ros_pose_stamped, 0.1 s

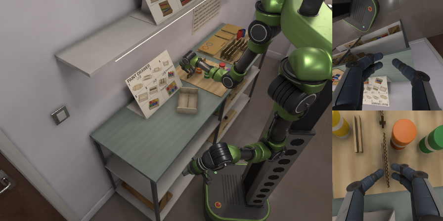R 406 -625 912, -31 -31 -90, -84 53 11, 15, tips 0 -17 145, 12 16 147, -12 15 147. L 395 300 1076, 15 -35 -92, 86 50 -5, 20, tips 0 19 145, 12 -18 147, -12 -18 147. Base. Camera 458 840 2062, 6 -67 -74, -100 -7 -2
right_pose: {position: {x: 0.4057, y: -0.6251, z: 0.9120}, orientation: {x: 0.483, y: -0.847, z: 0.059, w: 0.213}}
right_gripper: {position: 0.0152}
right_thumb: {thumb_x: 0.0000, thumb_y: -0.0166, thumb_z: 0.1453}
right_index: {index_x: 0.0115, index_y: 0.0160, index_z: 0.1467}
right_middle: {middle_x: -0.0115, middle_y: 0.0154, middle_z: 0.1466}
left_pose: {position: {x: 0.3954, y: 0.3003, z: 1.0759}, orientation: {x: 0.486, y: 0.852, z: -0.118, w: 0.153}}
left_gripper: {position: 0.0196}
left_thumb: {thumb_x: 0.0000, thumb_y: 0.0187, thumb_z: 0.1454}
left_index: {index_x: 0.0115, index_y: -0.0184, index_z: 0.1468}
left_middle: {middle_x: -0.0115, middle_y: -0.0177, middle_z: 0.1466}
base: {forward: 0.0000, left: 0.0000, turn_left: 0.000}

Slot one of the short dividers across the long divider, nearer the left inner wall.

right_pose: {position: {x: 0.4054, y: -0.6255, z: 0.9033}, orientation: {x: 0.483, y: -0.847, z: 0.059, w: 0.213}}
right_gripper: {position: 0.0066}
right_thumb: {thumb_x: 0.0000, thumb_y: -0.0125, thumb_z: 0.1453}
right_index: {index_x: 0.0115, index_y: 0.0110, index_z: 0.1467}
right_middle: {middle_x: -0.0115, middle_y: 0.0104, middle_z: 0.1466}
left_pose: {position: {x: 0.3952, y: 0.3003, z: 1.0760}, orientation: {x: 0.486, y: 0.852, z: -0.119, w: 0.154}}
left_gripper: {position: 0.0202}
left_thumb: {thumb_x: 0.0000, thumb_y: 0.0193, thumb_z: 0.1456}
left_index: {index_x: 0.0115, index_y: -0.0188, index_z: 0.1474}
left_middle: {middle_x: -0.0115, middle_y: -0.0181, middle_z: 0.1465}
